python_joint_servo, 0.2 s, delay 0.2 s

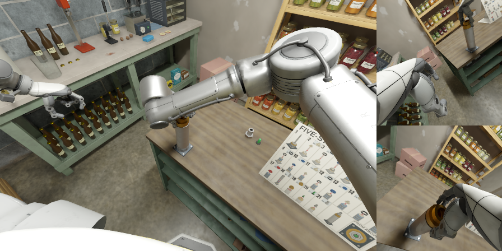R joints 100 4 -98 94 71 -92 145, 556 179 217, 1 0 -100, 85 -53 1, 68, tips 11 7 134, 26 91 136, 7 91 136, -11 45 64. L joints -32 86 28 107 109 -56 -30, 434 600 252, -4 -6 -100, -86 50 0, 37, tips 13 -14 128, 16 -88 129, 7 -47 80, -11 -43 71. Torso joints 873. Base. Camera 129 28 708, 62 18 -76, 28 -96 0
right.servo_j([1.750, 0.071, -1.712, 1.635, 1.232, -1.608, 2.523])
right.gripper.move(0.068)
right.move_thumb(0.011, 0.007, 0.134)
right.move_index(0.026, 0.091, 0.136)
right.move_middle(0.007, 0.091, 0.136)
right.move_ring(-0.011, 0.045, 0.064)
left.servo_j([-0.560, 1.501, 0.484, 1.870, 1.906, -0.979, -0.516])
left.gripper.move(0.037)
left.move_thumb(0.013, -0.014, 0.128)
left.move_index(0.016, -0.088, 0.129)
left.move_middle(0.007, -0.047, 0.080)
left.move_ring(-0.011, -0.043, 0.071)
torso.move(0.873)
base.move(0.000, 0.000, 0.000)

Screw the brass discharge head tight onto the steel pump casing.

right.servo_j([1.742, 0.293, -1.839, 1.868, 0.810, -1.094, 1.954])
right.gripper.move(0.065)
right.move_thumb(0.012, 0.010, 0.134)
right.move_index(0.026, 0.092, 0.135)
right.move_middle(0.007, 0.092, 0.136)
right.move_ring(-0.011, 0.043, 0.070)
left.servo_j([-0.558, 1.502, 0.481, 1.868, 1.906, -0.978, -0.518])
left.move_ring(-0.011, -0.044, 0.070)
